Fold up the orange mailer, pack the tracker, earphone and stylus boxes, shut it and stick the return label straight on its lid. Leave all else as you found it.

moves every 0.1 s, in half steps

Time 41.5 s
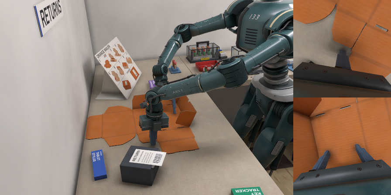C525 R513669553506591459401501488081e545589635 L495669494490599497595511529000e566587469

L498526500
hold
hold
L495516511
L494512521
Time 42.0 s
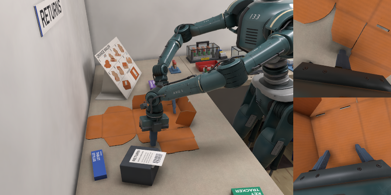C525 R513669553506591459401501488081e545589635 L495669494490599496595511529000e565588470

L493512531
L494510535
L495510525
L495508515
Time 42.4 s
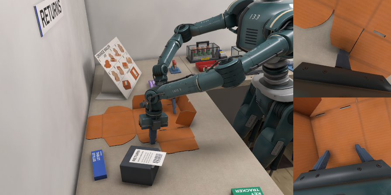C525 R513669553506591459401501488081e545589635 L495669497490599496595511529000e564588472

L495504513508502499500
L495498513514502501500
L495492513521500504500
L495486515529500505500
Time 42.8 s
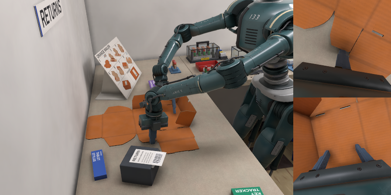C525 R513669553506591459401501488081e545589635 L495669497489599503595510530000e566588469

L494482519533500505500
L494480521530502503500e514500478
L494488521520502502500
hold
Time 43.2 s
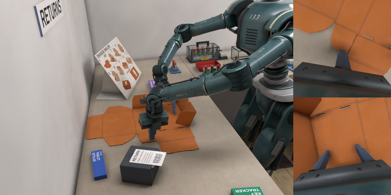C525 R513669553506591459401501488081e545589635 L494665500487597522595506530000e569589465

hold
L498502498
L498504498498500500500
L499508488486500497500
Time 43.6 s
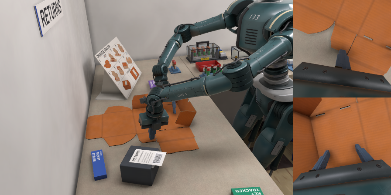C525 R513669553506591459401501488081e545589635 L494665500487597522595506530000e569589465

L500512478473500495500
L499514474467500495500
L499516474467500495500
L500526482479500496500
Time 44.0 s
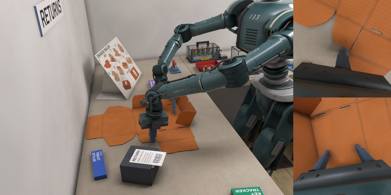C525 R513669553506591459401501488081e545589635 L495667495489599500595510529000e566587468

L497532494
L498526498
hold
hold
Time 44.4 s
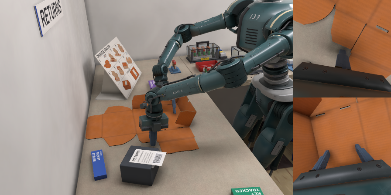C525 R513669553505591459401501488081e545589635 L495669494490599497595510529000e565588470

L497514510
L494512521
L493510531
L494510535
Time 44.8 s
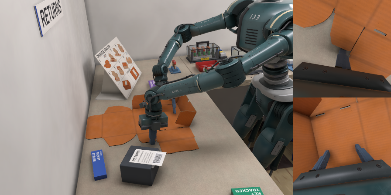C525 R513669553506591459401501488081e545589635 L494669497490599496595511529000e564588472

hold
L496506517
L498502516508502501500
L498498516514502503500e505494487
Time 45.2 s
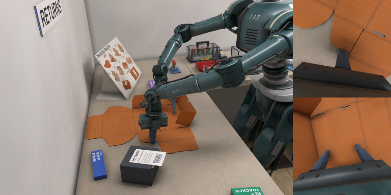C525 R513669553506591459401501488081e545589635 L494669497490599497595511529000e564588472

L496492517522500502500
L496486519528500503500
L496484523533502505500
L495482525533502505500
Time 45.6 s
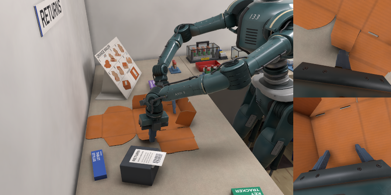C525 R513669553505591459401501488081e545589635 L494666498487598515595508531000e567588466

L495488525524502501500
hold
hold
hold
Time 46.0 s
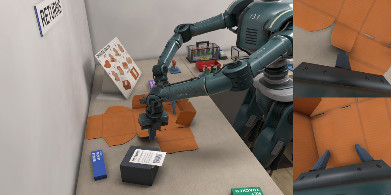C525 R513669553505591459401501488081e545589635 L494664499487597521595506531000e569588465

L497496524514500503500
L495490533523502504500
L494488541518504502500
L493488547508506501500
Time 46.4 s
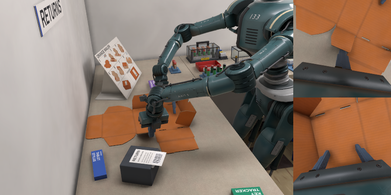C525 R513669553505591459401501489081e545589635 L494661502485594530595505531000e570589463

L492482559496512500500
L490478555484516502500
L487480554478520504500
L484488556478518504500e465476548
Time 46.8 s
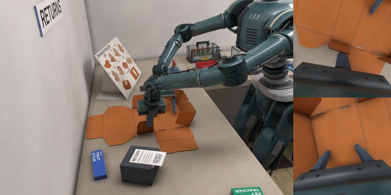C525 R513669553505591459401501489081e545589635 L492657513486597520598510518000e565586469

L482502556476512504500
L482512554477506506500
L487526548478502502500
L490538541480500498500
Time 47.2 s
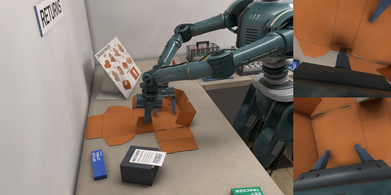C525 R513669553505591459401501489081e545589635 L489659524484599503598516512000e559584481

L491548533486500497500
L494550523
L497534510498500500500
L498508502
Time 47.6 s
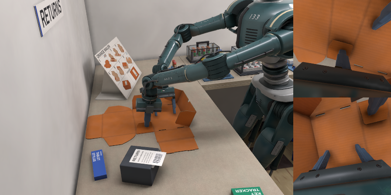C525 R513669553505591459401501489081e545589635 L489667528484599498598516511000e557588491

L497462494
L494420485e500450464
L481402476501500506500e502440460
L467414469499500512500e505450467
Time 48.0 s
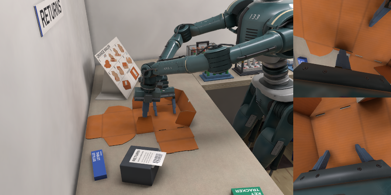C525 R513669553505591459401501489081e545589635 L487650525481598498597519511000e557580485

L444450460496500523500e504474479
L427492451497500528500e501502492
L437544452498500522500e504528502
L458574460499500512500
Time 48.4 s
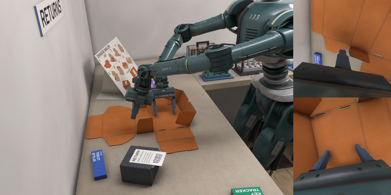C525 R513669553505591459401501489081e545589635 L475651516465594497593535511000e558579483

L482560478498500504500
hold
hold
hold
hold
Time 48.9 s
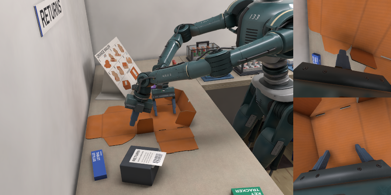C525 R513669553505591459401501489081e545589635 L473656514464593496592537511000e558583484

L512504503501500488500
L529500505502500480500
L537486506503500488500
L539474506500500502500
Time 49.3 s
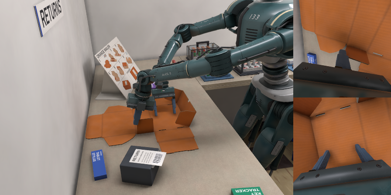C525 R513669553505591459401501489081e545589635 L478654515471596497595529511000e558582482

L547474505499500508500
L551480507499500510500e522470443
L555488506499500510500e523474449
L557496508499500510500e523482455
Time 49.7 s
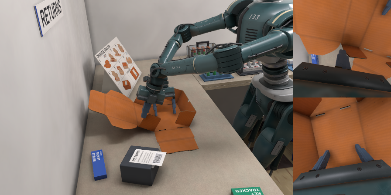C525 R513669553505591459401501489081e545589635 L488647516461592495592539511000e563575470

L561506508499500508500e522490461
L561514508499502508500
L559524506499502508500
L555532506499500508500
